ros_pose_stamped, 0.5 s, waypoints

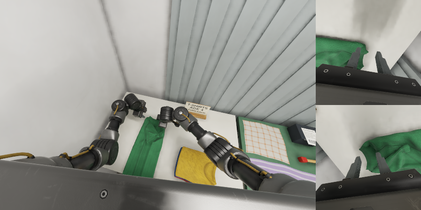R 526 18 73, 30 11 -95, -95 16 -28, 40. L 579 155 73, 24 -20 -95, 95 -16 27, 40. Base. Head 6 54. Camera 123 8 821, 59 6 -81, 10 -99 0
right_pose: {position: {x: 0.5257, y: 0.0184, z: 0.0728}, orientation: {x: -0.647, y: 0.745, z: -0.060, w: 0.150}}
right_gripper: {position: 0.0401}
left_pose: {position: {x: 0.5789, y: 0.1548, z: 0.0729}, orientation: {x: 0.762, y: 0.628, z: 0.027, w: 0.155}}
left_gripper: {position: 0.0401}
base: {forward: 0.0000, left: 0.0000, turn_left: 0.000}
head: {pan: 0.104, tilt: 0.942}

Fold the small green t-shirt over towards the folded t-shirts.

right_pose: {position: {x: 0.5455, y: 0.0071, z: 0.0656}, orientation: {x: -0.647, y: 0.752, z: -0.028, w: 0.125}}
left_pose: {position: {x: 0.5708, y: 0.1407, z: 0.0654}, orientation: {x: 0.764, y: 0.633, z: 0.007, w: 0.129}}
